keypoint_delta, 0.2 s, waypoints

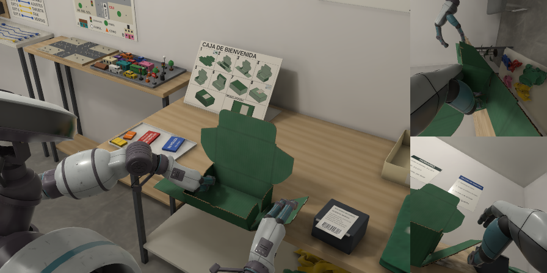R 200 802 855, 49 33 81, 28 -94 21, 86, tips 21 5 154, 29 111 155, 6 111 155. L -14 864 1118, 50 56 66, -80 1 60, 0, tips 20 -50 152, 30 -68 154, 5 -67 153. Base. Camera 898, -1 52 85, 100 1 0

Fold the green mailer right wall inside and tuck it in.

R516505523503496499499504499t500500500i500500500m500500500 L501507502499501500499501500t509477491i499514494m501507497
